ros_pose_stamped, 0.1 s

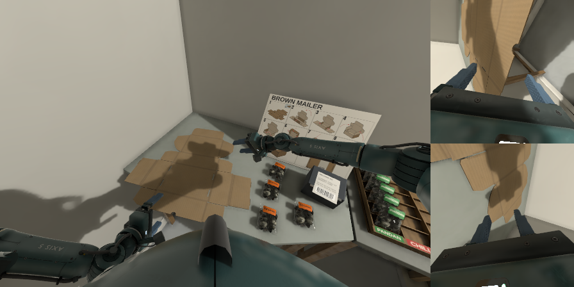R 597 -113 87, 48 67 -57, 9 61 78, 50. L 331 209 20, 80 -17 -57, -56 11 -82, 105. Base. Head 0 43. Camera 112 0 560, 73 0 -68, 0 -100 0
right_pose: {position: {x: 0.5965, y: -0.1134, z: 0.0870}, orientation: {x: 0.146, y: 0.875, z: 0.415, w: 0.203}}
right_gripper: {position: 0.0501}
left_pose: {position: {x: 0.3313, y: 0.2085, z: 0.0199}, orientation: {x: -0.562, y: 0.687, z: -0.359, w: 0.289}}
left_gripper: {position: 0.1049}
base: {forward: 0.0000, left: 0.0000, turn_left: 0.000}
head: {pan: -0.001, tilt: 0.750}

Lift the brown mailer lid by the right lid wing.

right_pose: {position: {x: 0.6125, y: -0.1081, z: 0.0712}, orientation: {x: 0.277, y: 0.833, z: 0.444, w: 0.178}}
left_pose: {position: {x: 0.3309, y: 0.2087, z: 0.0194}, orientation: {x: -0.562, y: 0.687, z: -0.358, w: 0.288}}
